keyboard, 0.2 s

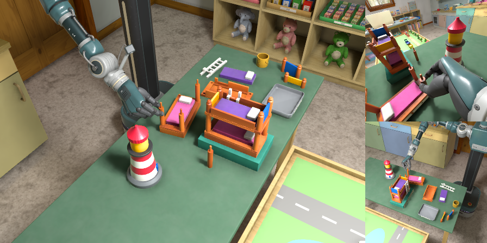R -95 739 798, 72 68 10, 16 -3 -99, 4, tips 17 33 124, 16 59 125, 6 45 63, -10 43 56, -22 42 51. Base. Camera 832, -2 70 71, 100 3 0

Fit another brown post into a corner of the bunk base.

> x4
